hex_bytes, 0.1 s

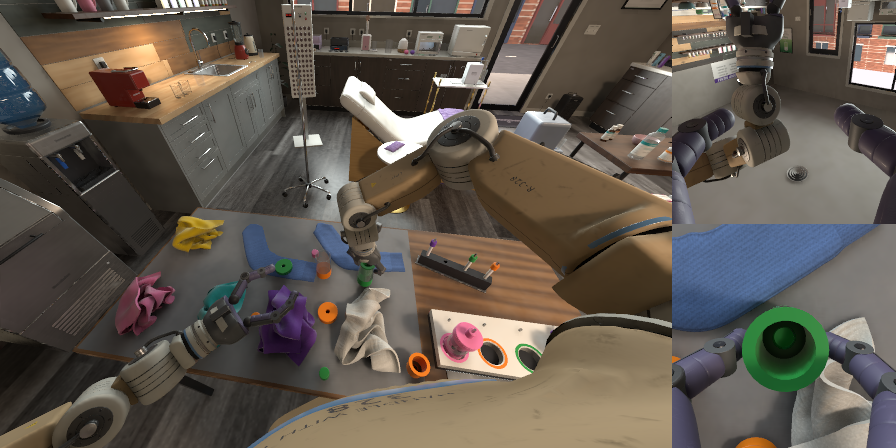R 102 580 394, 19 95 25, 80 0 -60, 43, tips 0 -29 145, 0 30 146. L -114 427 245, 73 0 68, -68 0 73, 69, tips 0 43 146, 0 -42 147. Base. Head -22 46. Camera 1509, 1 71 70, 100 -1 0

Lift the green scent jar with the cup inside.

80C7FA7BE800800800C6C800800800800800800800800800800800800739800800800800800800800800800800800
